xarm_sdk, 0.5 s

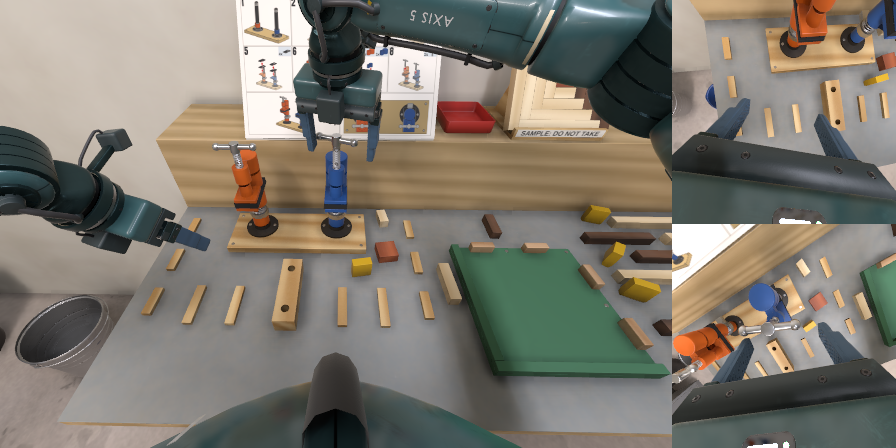R 533 -8 271, 21 -5 -98, -30 -95 -1, 91. L 417 253 182, 46 -18 -87, -35 -94 0, 91. Base. Head 0 44. Camera 111 0 501, 72 0 -69, 0 -100 0
right.set_servo_cartesian([533.3, -8.3, 270.7, -179.1, -12.6, -17.6])
right.set_gripper_position(702)
left.set_servo_cartesian([417.3, 253.1, 182.2, 179.7, -29.8, -20.2])
left.set_gripper_position(701)
base.move(0.0, 0.0, 0.0)
head.move(-0.1, 43.9)

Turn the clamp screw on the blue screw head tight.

right.set_servo_cartesian([530.5, -17.2, 270.3, -179.0, -12.4, -15.4])
left.set_servo_cartesian([417.4, 252.7, 182.2, 179.8, -29.8, -20.3])
base.move(-0.1, -0.1, 0.0)
